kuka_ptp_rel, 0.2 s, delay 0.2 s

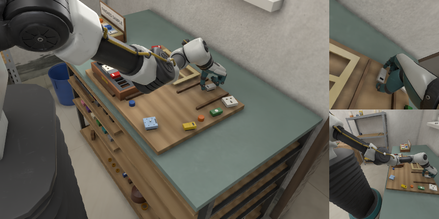R joints 21 41 39 6 -49 65, 367 -721 46, 0 0 -100, 18 -98 0, 35, tips 15 12 124, 15 82 125, 6 43 74, -10 40 66, -22 39 59. Torso joints 438. Base. Camera -459 -249 743, 70 -24 -67, -28 -96 4

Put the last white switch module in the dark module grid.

GRIP(23.7)
SET_thumb({thumb_x 0.1, thumb_y 2.3, thumb_z 0.1})
SET_index({index_x 0.0, index_y -4.7, index_z 0.0})
